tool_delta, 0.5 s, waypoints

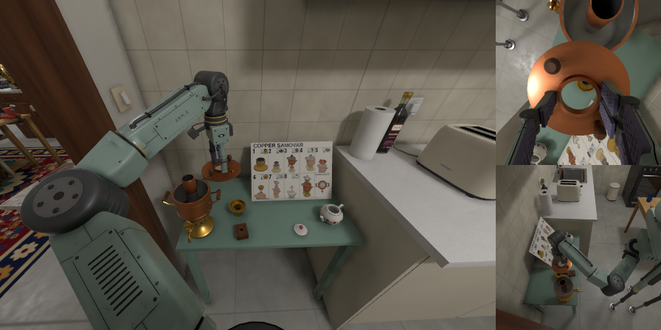R -94 321 475, 0 100 0, -45 0 89, 56. Base. Camera 647, 0 57 82, 100 0 0

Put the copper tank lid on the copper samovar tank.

R568520488500501568485 B500500500
